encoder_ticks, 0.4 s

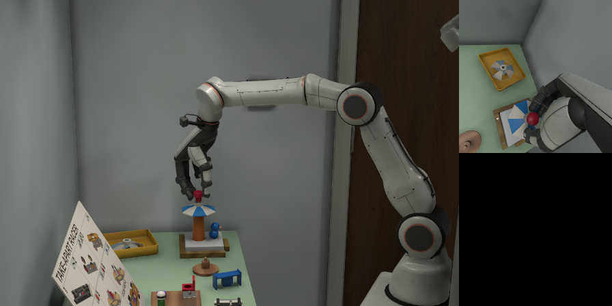R joints 0 24 73 -29 78 1, 701 -2 935, -31 11 -95, 88 -34 -33, 36, tips 21 38 177, 33 95 178, 8 96 178, -14 56 92, -30 56 84. Torso joints 345. Camera -198 1708 1581, 41 -87 -26, -90 -43 1
2053,2323,2883,1716,2931,2057,36,21,38,177,33,95,178,8,96,178,-14,56,92,-30,56,84,345

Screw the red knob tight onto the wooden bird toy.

2084,2361,2826,1851,2965,1584,36,20,37,177,33,95,178,8,96,178,-14,57,93,-30,56,84,345
